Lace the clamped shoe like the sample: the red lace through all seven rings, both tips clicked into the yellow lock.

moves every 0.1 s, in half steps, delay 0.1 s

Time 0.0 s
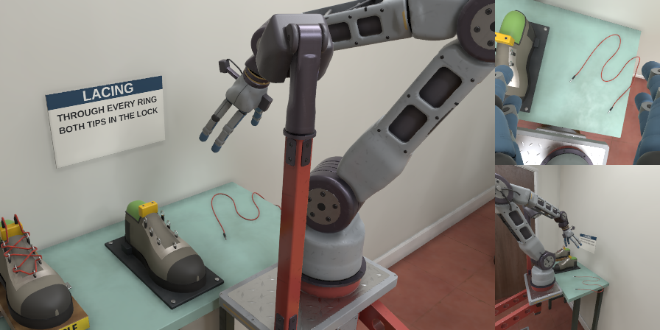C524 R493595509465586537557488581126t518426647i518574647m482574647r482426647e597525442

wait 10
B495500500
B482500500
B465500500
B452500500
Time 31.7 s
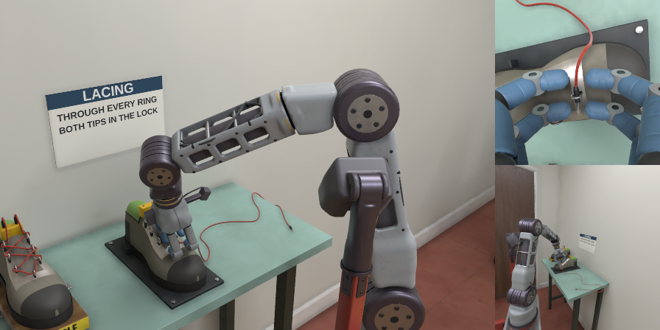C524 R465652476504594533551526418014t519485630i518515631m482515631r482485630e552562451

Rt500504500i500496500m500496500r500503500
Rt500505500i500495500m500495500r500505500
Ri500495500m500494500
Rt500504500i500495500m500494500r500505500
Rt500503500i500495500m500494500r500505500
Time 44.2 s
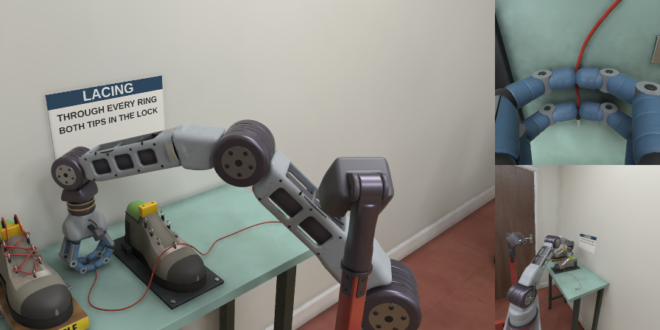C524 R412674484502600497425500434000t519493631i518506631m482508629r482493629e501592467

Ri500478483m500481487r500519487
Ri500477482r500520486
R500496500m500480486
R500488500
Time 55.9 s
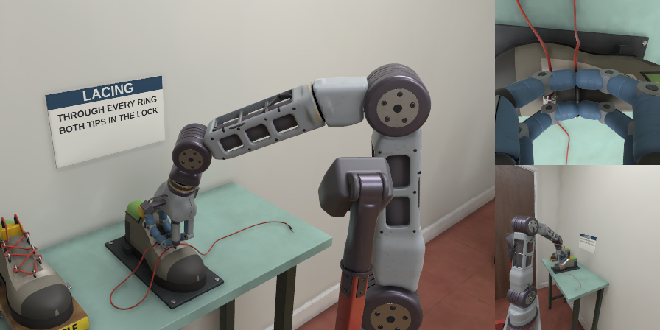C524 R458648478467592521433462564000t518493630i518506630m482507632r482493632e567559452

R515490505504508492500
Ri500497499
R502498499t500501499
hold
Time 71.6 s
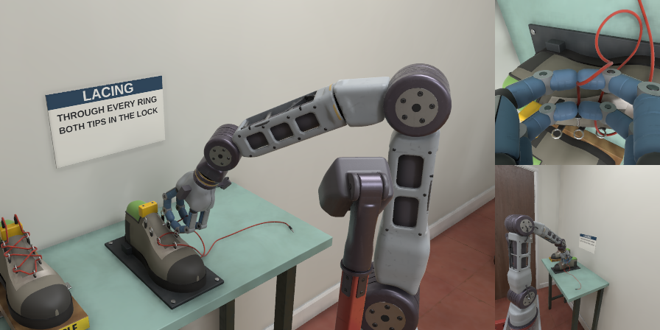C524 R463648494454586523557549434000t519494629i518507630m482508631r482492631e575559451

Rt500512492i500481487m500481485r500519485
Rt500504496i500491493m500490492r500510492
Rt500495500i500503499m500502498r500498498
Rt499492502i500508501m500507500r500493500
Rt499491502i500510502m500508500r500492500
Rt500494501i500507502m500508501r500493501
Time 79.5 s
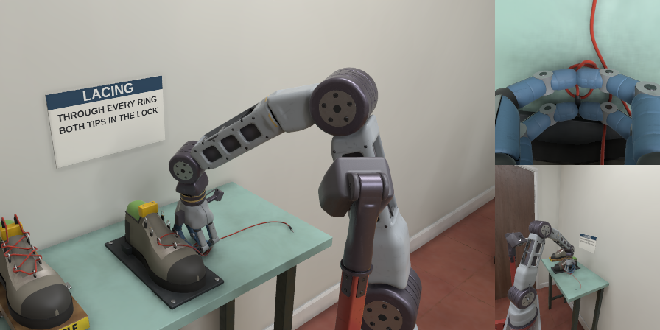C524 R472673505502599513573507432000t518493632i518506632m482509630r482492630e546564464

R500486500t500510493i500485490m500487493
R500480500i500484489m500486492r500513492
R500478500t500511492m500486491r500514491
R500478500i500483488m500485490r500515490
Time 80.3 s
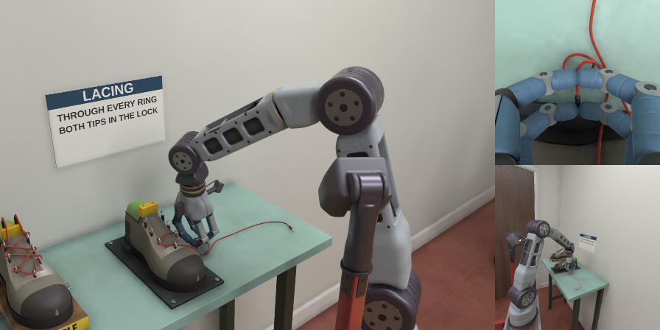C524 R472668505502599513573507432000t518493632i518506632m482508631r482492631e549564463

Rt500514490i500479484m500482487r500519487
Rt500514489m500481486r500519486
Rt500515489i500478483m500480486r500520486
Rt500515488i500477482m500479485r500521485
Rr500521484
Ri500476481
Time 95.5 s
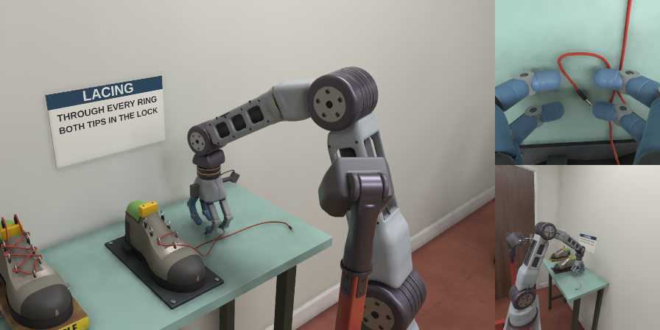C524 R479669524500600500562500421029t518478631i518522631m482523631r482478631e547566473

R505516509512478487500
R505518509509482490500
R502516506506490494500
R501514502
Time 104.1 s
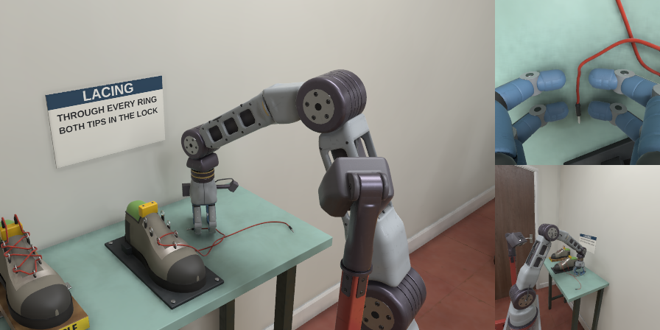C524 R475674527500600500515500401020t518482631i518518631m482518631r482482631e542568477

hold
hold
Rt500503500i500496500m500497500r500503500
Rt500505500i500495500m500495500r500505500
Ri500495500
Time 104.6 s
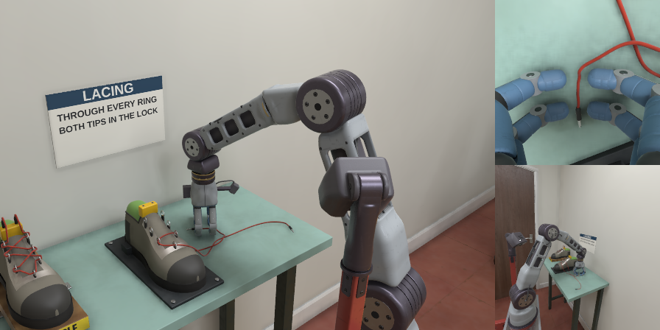C524 R475674527500600500515500401014t518485631i518515631m482515630r482485630e542568476

Rt500504500i500495500m500495500r500505500
Rt500503500i500495500m500495500r500505500
Rt500503500i500495500r500505500
Rt500503500i500495500m500496500r500505500
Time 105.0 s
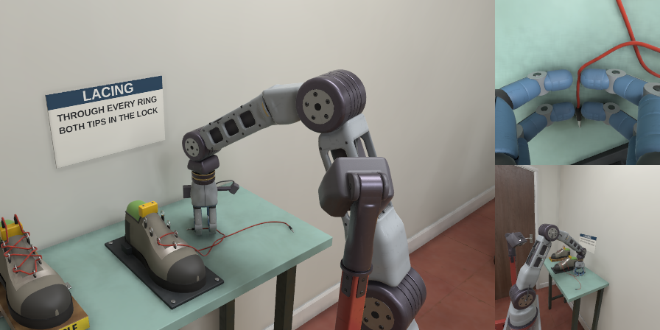C524 R475674527500600500515500401004t518489630i518509630m482510630r482490630e542568476

Rt500504500i500495500m500496500r500505500
Rt500504500i500495500m500500501r500499500
Rt500504500i500495500m500501500r500499500
Rt500505500i500495500
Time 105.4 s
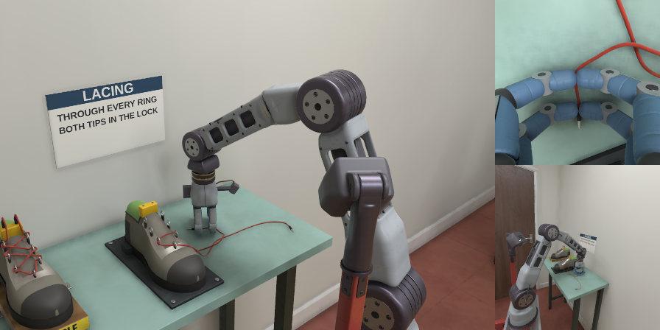C524 R475674527500600500515500401000t518492631i518506631m482509631r482491631e542568476

Rt500502498i500496497m500496498r500504498
Rt500504496i500492495m500492496r500507496
Rt500505496r500507497
Ri500491495m500492496r500508496
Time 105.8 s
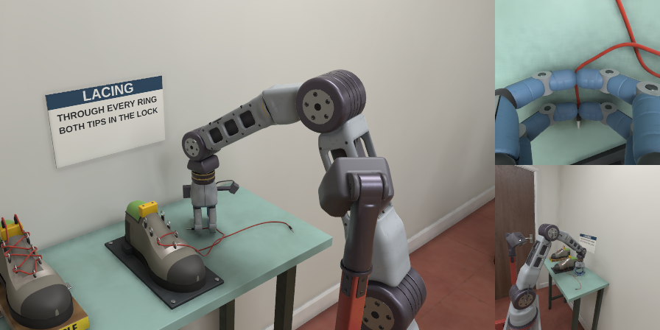C524 R475674527500600500515500401000t518492631i518506631m482508630r482492630e542568476

Rm500492496
Rt500507496i500490494m500491495r500509495
Ri500489494m500490495r500510495
Rt500508495i500488493m500489494r500511494
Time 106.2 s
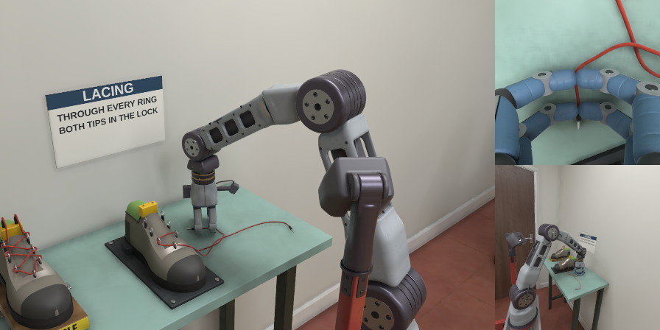C524 R475674527500600500515500401000t518493631i518506631m482508630r482492630e542568476

Ri500487492m500489493r500511493
Rt500509495m500488493r500512493
R500502500t500509494i500486491m500487492r500513492
R500496500i500485490
R500490500t500510493m500486491r500514491
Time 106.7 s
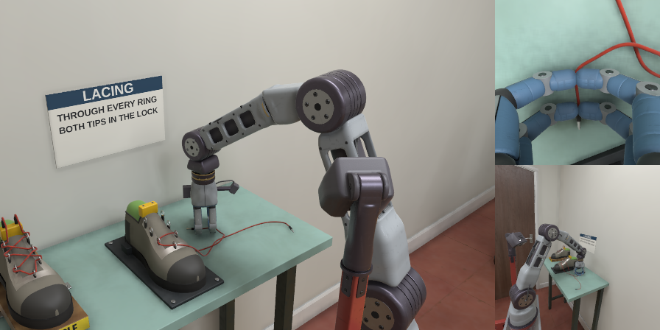C524 R475674527500600500515500401000t518493631i518506631m482508630r482493630e542568476

R500482500i500484489m500485490r500515490
R500478500t500508495i500487492m500488493r500512493
R500476500t500507495i500489493m500490494r500510494
R498480501
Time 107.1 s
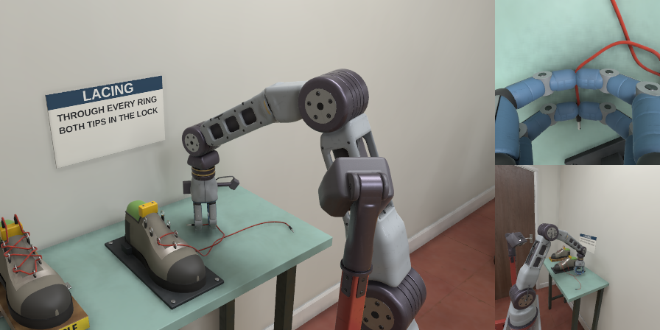C524 R475670527500600500515500401000t518493631i518506631m482508630r482493630e544567475

hold
hold
R500500500
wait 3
R501478496502500499500
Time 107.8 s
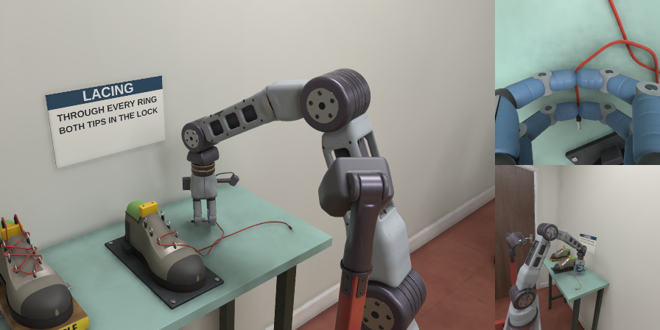C524 R475668527500600500515500401000t518493631i518506631m482508630r482493630e544567475

R502452489506496500500
R505432466522484496500
R510426444537474491500
R511418422549466489500
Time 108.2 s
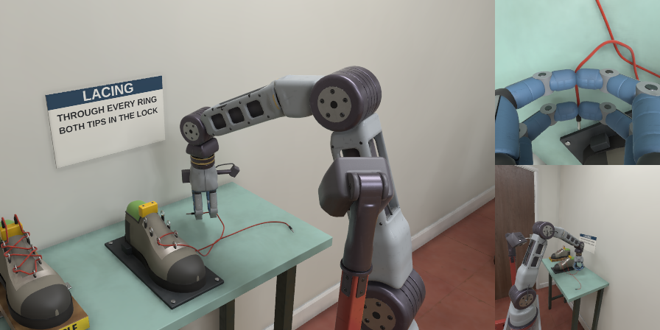C524 R476657521503599514525513404000t518493631i518506631m482508630r482493630e551563466

R511418418555462489500
R505426413555462489500
R498442416549466489500
R482470430535474492500
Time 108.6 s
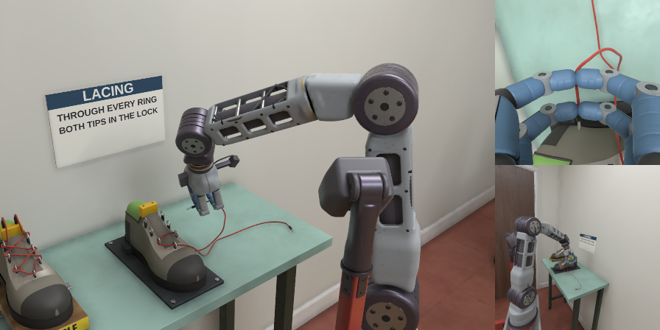C524 R478641505501586550549543424000t518493631i518506631m482508630r482493630e565560453

R469496447521486495500
R463516467509494497500t500508495i500487492m500489493r500511493
R469516479i500488493m500490494r500510494
R483512489
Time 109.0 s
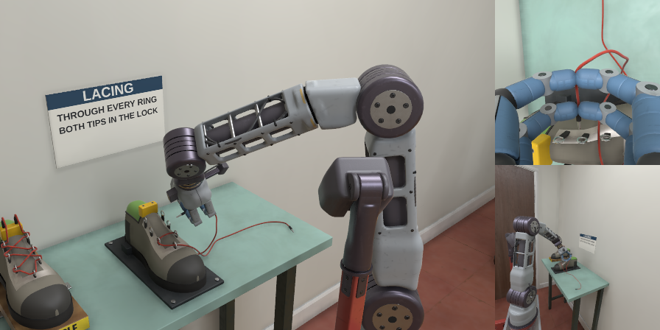C524 R471642497500581559556549433000t518493631i518506631m482508630r482493630e560560452

hold
hold
hold
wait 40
R494502496
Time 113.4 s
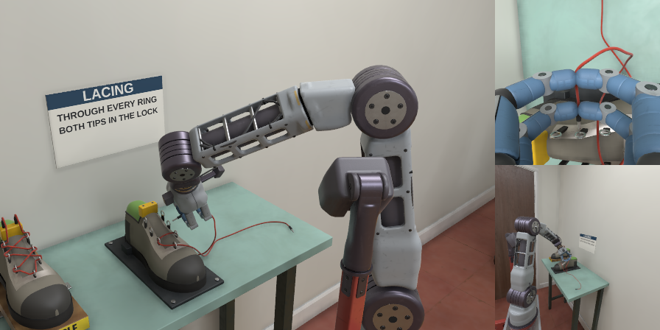C524 R471643496500581559555549433000t518493631i518505631m482508630r482493630e559560452

R488504491501500502500
R484508491
R484508491
R485506493
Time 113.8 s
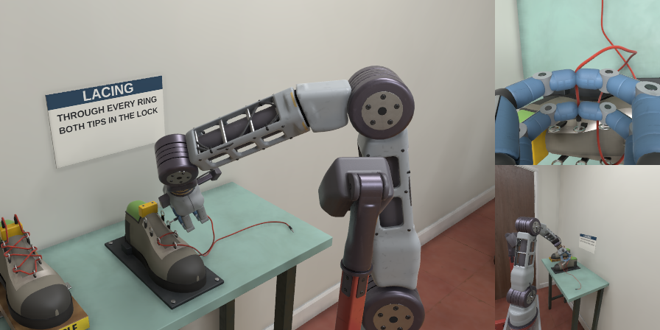C524 R468644495499581559555549433000t518493631i518505631m482508630r482493630e557561452

R487504494
R490504497
R495502498
R499500496498498501500
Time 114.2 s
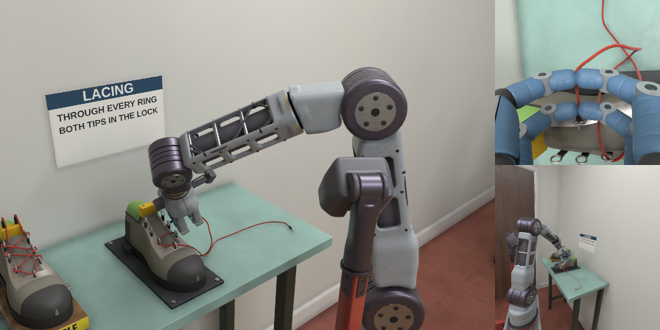C524 R466645494499581559555549433000t518493631i518505631m482508630r482493630e555561452

R499498496497498503500
R501496497496496506500
R502498499494494506500
R501500502488490513500i500487492m500488493r500511493
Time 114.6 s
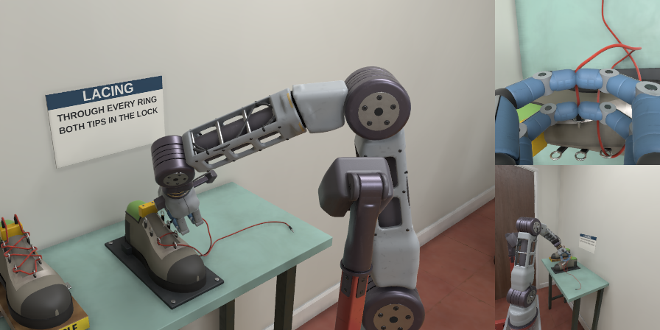C524 R466645493495582556555549433000t518493631i518505631m482508631r482493631e557561452

R499506503483486519500t500510493i500485490m500486491r500514491
R497510503478482527500t500511492i500483488m500484489r500516489
R494512502473478531500t500513491i500481487m500482488r500518488
R494512502473478531500t500514490i500479485m500481486r500520486
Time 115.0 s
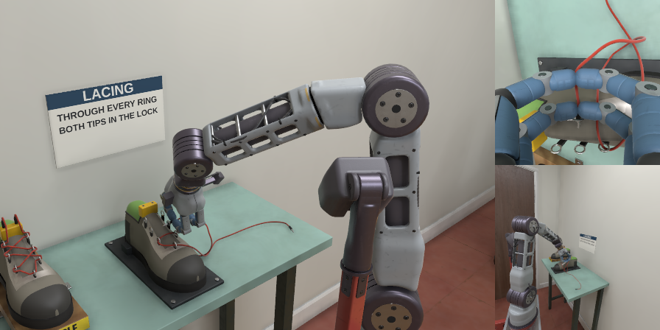C524 R464647494475587542555549432000t518493631i518505631m482507631r482493631e567559452

R494510500476480528500t500515489i500478483m500479484r500521484
R494508500480482522500r500522484
R496506499485486518500
R497502499491492512500
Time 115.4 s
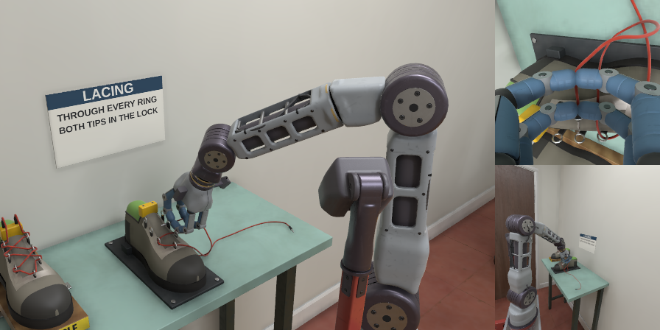C524 R463648494457586526556548432000t518493631i518505631m482507631r482493631e574559451

R497500499t500513490i500481486m500482487r500518487
Rt500511493i500484490m500486491r500515491
Rt500508495i500488493m500489494r500511494
Rt500507496i500490494m500492495r500509495
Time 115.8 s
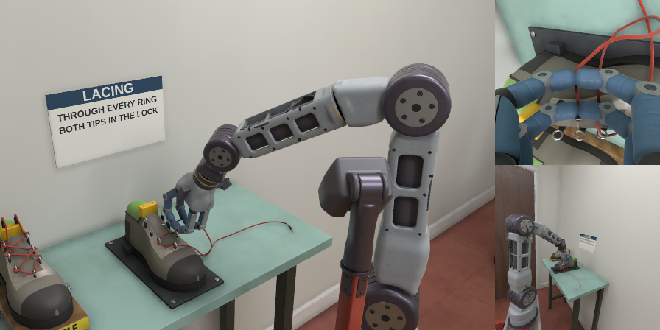C524 R463648494454586524556548433000t518493631i518505631m482507631r482493631e574559451

Rt500503497i500495496m500495496r500505496
Rt500497498i500503498m500502498r500498498
Rt500493499i500509499m500507499r500493499
Rt500493500i500510500m500508500r500492500
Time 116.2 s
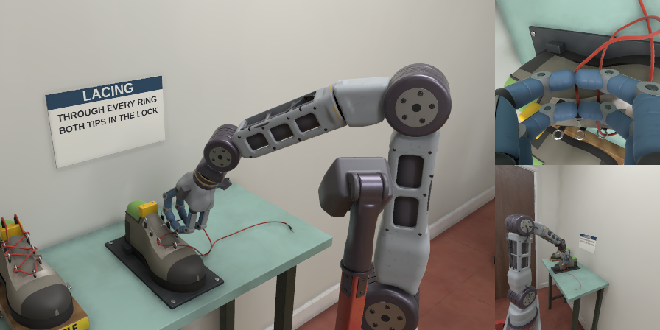C524 R463648494454586524556549433002t518490630i518508630m482509629r482491630e575559451

Rm500508501
Rm500508502
Ri500501500m500507502r500499500
Rm500507503
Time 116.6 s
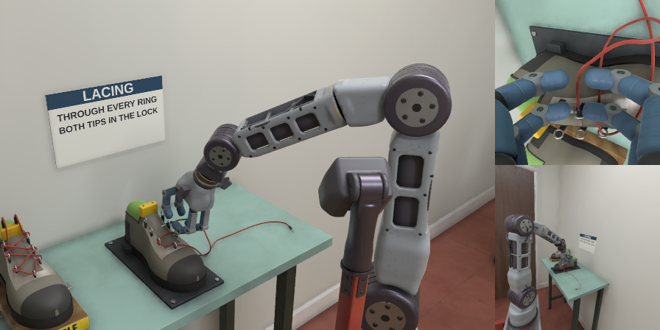C524 R463648494454586524556549433015t518485631i518515631m482514629r482484630e575559451

Rr500501500
Rm500506503
R502496493m500506503
R503490490501502497500
R500486487506504492500
R495488487510508486500
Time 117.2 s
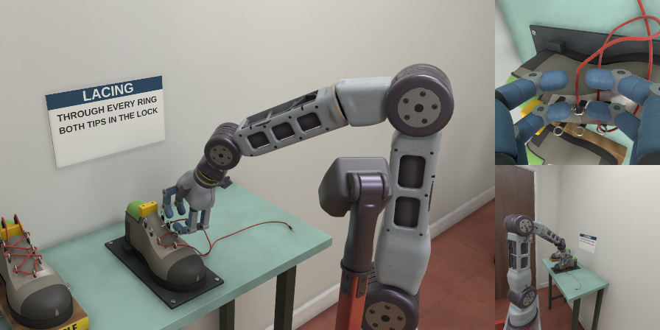C524 R463646492455586524556548432015t518485631i518515631m482518632r482485630e575559451

R490490482515510482500m500499500
R488492483517512481500m500496499
R489494487514510485500
R492496490511508488500m500497499
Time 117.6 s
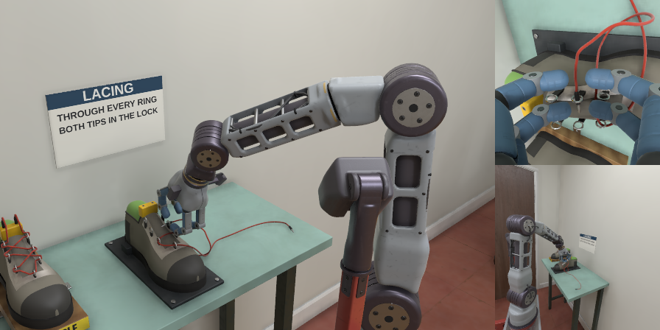C524 R461644490467588535557548433015t518485631i518515631m482517632r482485630e569559452

R496498495
hold
hold
hold
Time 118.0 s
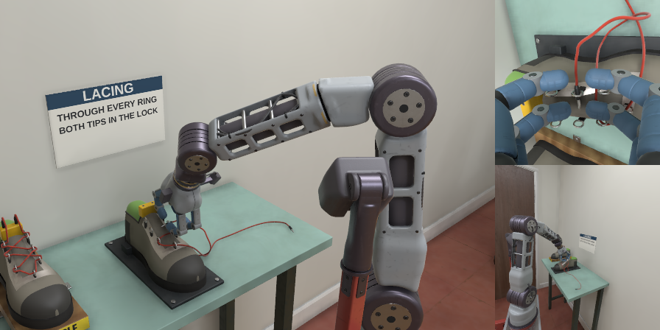C524 R461644489472588539557548433014t518485631i518515631m482516631r482485630e567559452

R495502498507500491500
R489506498515500482500
R487512498513500483500
R492514503507500491500
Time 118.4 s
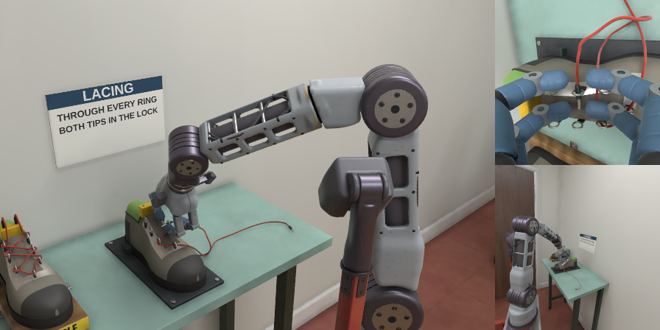C524 R459645489480587545561547437014t518485631i518515631m482516631r482485630e561560452

R497510503503500497500
hold
hold
Rt500501500i500498500m500498500r500502500
Rt500505500i500495500m500494500r500505500
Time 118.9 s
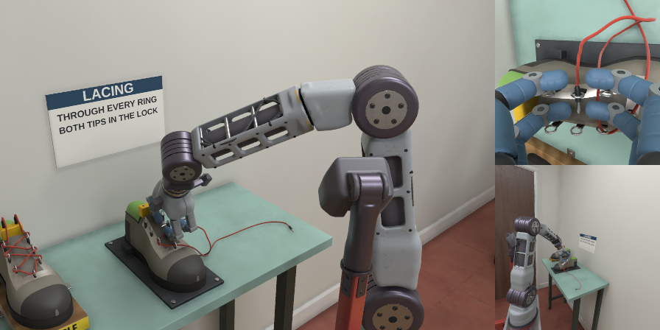C524 R459647489481587546562547437014t518485631i518515631m482515631r482486630e560560452

hold
Rt500504500i500495500m500494500r500505500
Rt500504500i500495500m500494499r500505500
Ri500495500m500494499r500505500
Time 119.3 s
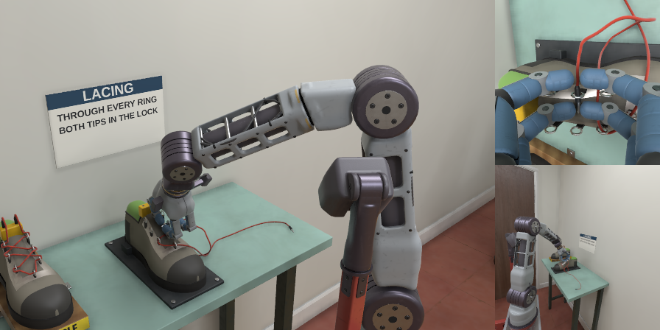C524 R459647489481587546562547437003t518491631i518509631m482508631r482491631e560560452

Rt500504500i500495500r500505500
Rt500504500m500499500r500501500
Rt500503497i500495496m500493495r500506495
Rt500500498i500498497m500496497r500503497
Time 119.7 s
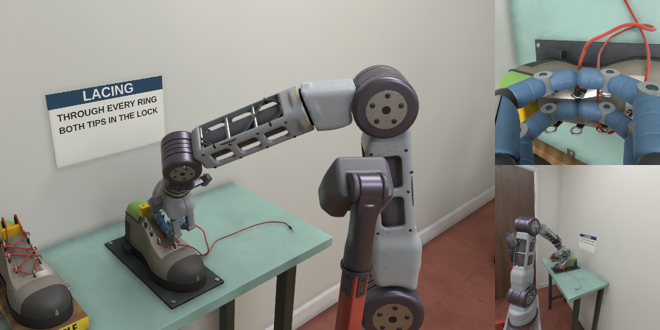C524 R459647489481587546562547437000t518494631i518506631m482507631r482493631e560560452

hold
Ri500498499
R500500500498500501500
R500502500489500510500
R499504503479498520500r500504498
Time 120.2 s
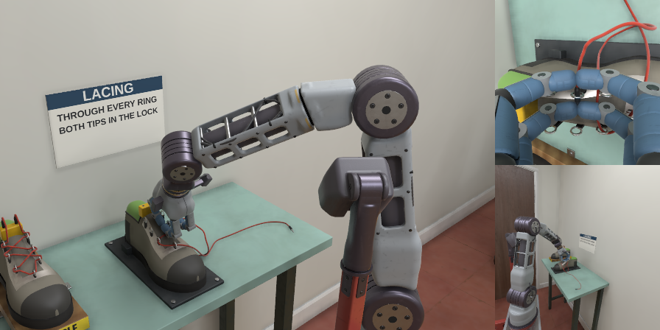C524 R459647489479587544561547436000t518492630i518506630m482507631r482493631e561560452

R496502501486500515500
R493502498497504503500
R491500493504506494500t500507496i500490493m500488492r500512492
R490500491507506491500t500512492i500482487m500480485r500521485
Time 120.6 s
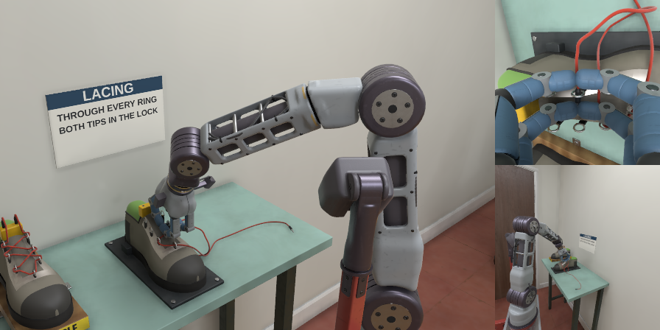C524 R458647489475588540557547433000t518493630i518505629m482507631r482493631e562560452

R492496488507506491500t500515489i500479483m500476481r500524481
R493490487506504494500i500479484r500524481
R495486487502500499500m500475481
R495484485498498505500t501513490
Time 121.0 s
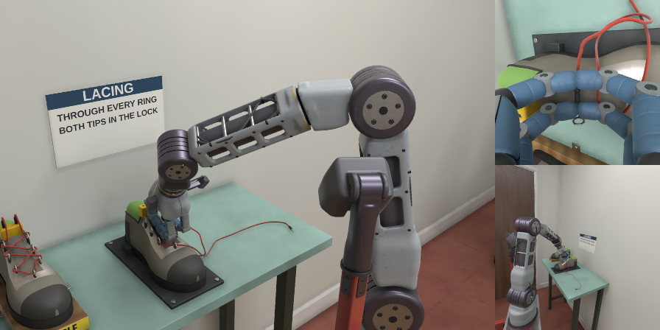C524 R457646487480588544558547433000t518495629i518505629m482506631r482493631e558561452

R495478480491494510500
R495480480489490512500
R495486487493492509500t500509493i500484488m500480485r500520485
Rt500505496i500490493m500485490r500515490
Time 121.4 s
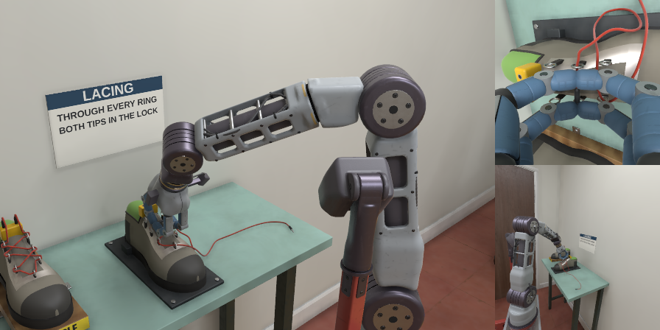C524 R455642483472588538558547433000t519494629i518504629m482506631r482493631e563560452

Rt500500499i500497498m500491495r500509495
Rt500497501i500502501m500496498r500504498
R497496499499500503500i500502500
R486482496494502506500
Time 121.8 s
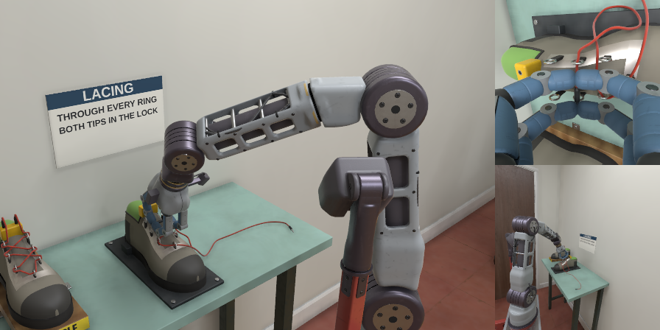C524 R455642483471588537557547433000t519491630i518506629m482506631r482493631e563560452

R472464493490504514500t500502498i500497497m500492495r500508495
R453442487484506521500t500509494i500487491m500483488r500517488
R441424483480508528500t500514489i500480484m500476480r500525480
R429412480477510531500t500511492i500484488m500477482r500523482
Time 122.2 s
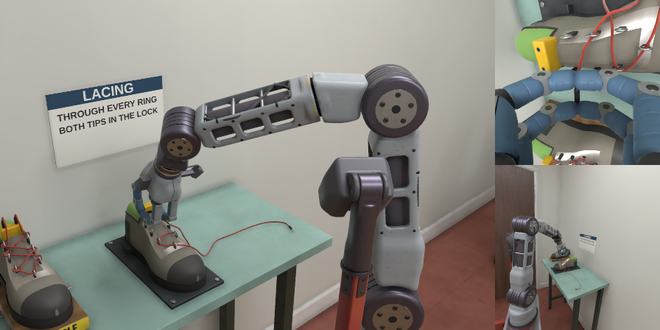C524 R446631480461587530548547426000t519494628i518504627m482506631r482493631e563560452

R424404478474510535500t500506496i500489493m500482488r500518488
R420402477473510537500t499502499i500495497m500488492r500512492
R420402477473510537500t500497501i500501501m500494496r500506496
R420404477475510537500t500496502i500503502m500496498r500504498
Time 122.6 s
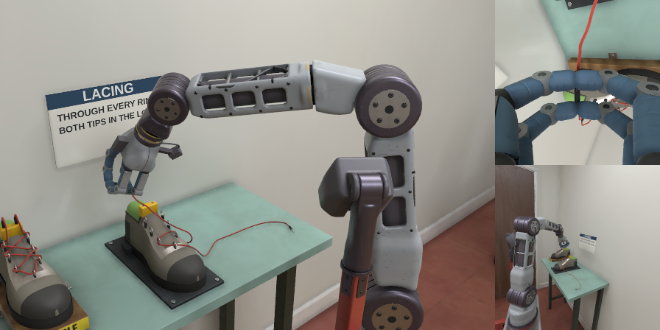C524 R430611475442579518531542415000t518492628i518505628m482506631r482493631e560560452

R422406479475510537500m500496497
R431416480478508533500t500502499i500498499m500492495r500508495
R441430483480508528500t500509494i500488491m500483488r500517488
R457448486486506520500t500515490i500480484m500476480r500524480
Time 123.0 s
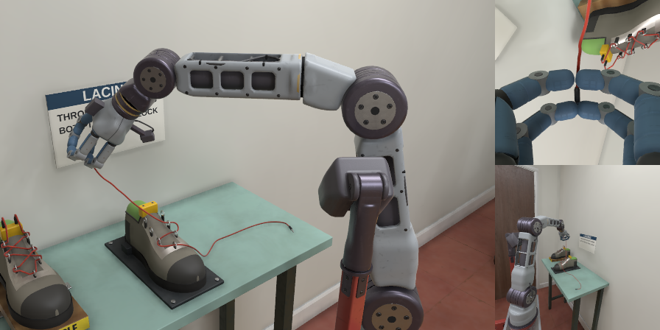C524 R415593471426567511517533407000t519492628i518504627m482506631r482493631e555561453

R469468492490504514500t500511492i500484488m500477482r500523482
R490498497490510501500t500506496i500490493m500482487r500518487
R503528503485520488500t500502499i500496497m500488492r500512492
R513556506481532477500t499497501i500502501m500494496r500506496
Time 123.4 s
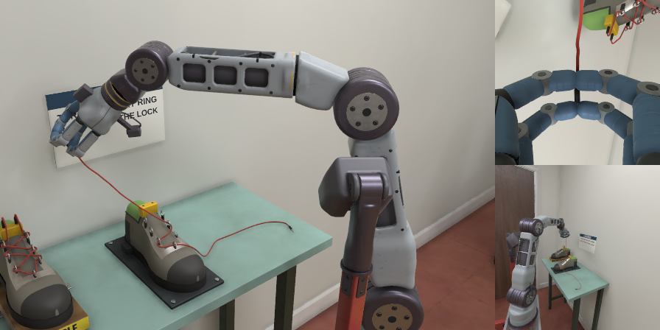C524 R412592470426566511509525404000t519493627i518504627m482506631r482493631e551562453

R518574509476540468500t499496502i500504502m500496497r500504497
R520588510472548463500
R523598511468552458500t500502499i500497499m500492495r500508495
R524606508466554459500t500510495i500487492m500483489r500517489
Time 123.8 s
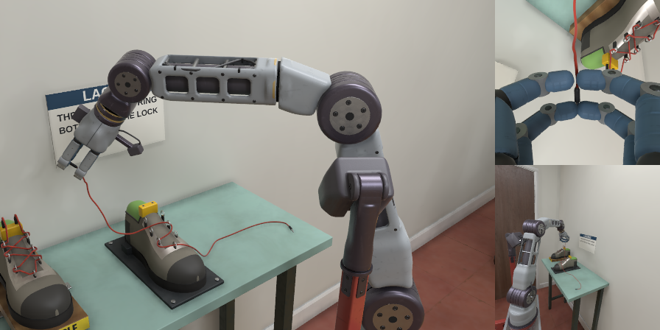C524 R417609472449585516481508402001t518490629i518507629m482507631r482493631e542565454

R525612506466554459500t500515490i500479485m500476481r500524481
R527618499469552460500t500511493i500484488m500477483r500523483
R526622491471548461500t500506496i500489493m500483488r500518488
R529624481473542465500t501502499i500495497m500488493r500512493
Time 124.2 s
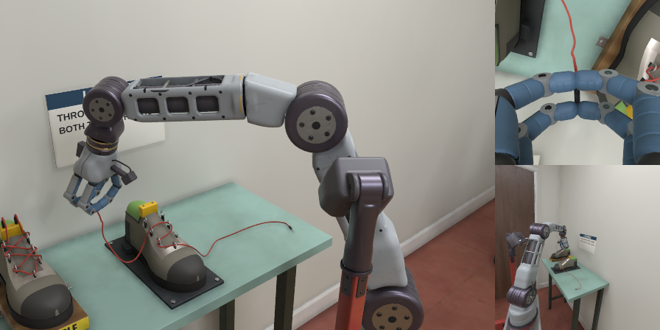C524 R423633471480598509448497415000t518493627i518504627m482506631r482493631e529570456

R527624475477538470500t501498502i500502501m500494497r500506497
R521620476481532475500t500496502i500504502m500496498r500504498
R512614485484528478500t500497501
R491590510488520485500t500502499i500497499m500492495r500508495
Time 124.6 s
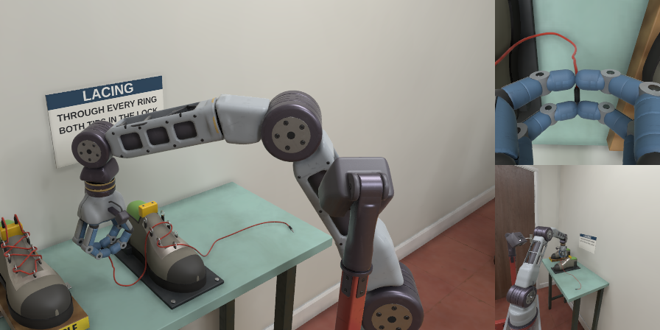C524 R428658467499600497428497430001t518490629i518507629m482506631r482493631e520576458

R470564534493510492500t500510494i500487491m500483488r500517488
R457544547497504497500t500515490i500479484m500476480r500525480
R454532550t500511492i500484488m500478482r500523482
R454526550t500506496i500489493m500483487r500518487
